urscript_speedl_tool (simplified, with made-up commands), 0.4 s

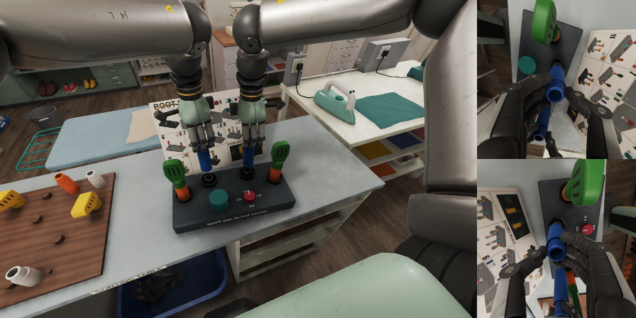R 34 392 451, 1 100 -1, 23 -1 -97, 26, tips 0 -22 145, 23 15 146, 0 21 147, -23 16 146. L -113 374 418, 2 100 -5, -43 6 90, 25, tips 0 20 145, 23 -15 146, 0 -22 148, -23 -15 146. Base. Camera 1478, 0 73 68, 100 0 0

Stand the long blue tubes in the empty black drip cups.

right: speedl(in_tool([-0.001, -0.001, 0.000, 0.00, 0.00, 0.00]), a=5)
right: rq_move(233)
right: set_thumb([0.000, -0.004, 0.002])
right: set_index([0.000, 0.000, 0.000])
right: set_middle([0.000, 0.000, 0.001])
right: set_ring([0.000, -0.002, 0.000])
left: speedl(in_tool([-0.008, -0.002, 0.039, 0.01, -0.01, 0.00]), a=5)
left: rq_move(235)
left: set_thumb([0.000, 0.003, 0.000])
left: set_index([0.000, -0.002, 0.000])
left: set_middle([0.000, -0.003, 0.000])
left: set_ring([0.000, 0.000, 0.000])
set_base([0.000, 0.000, 0.000])
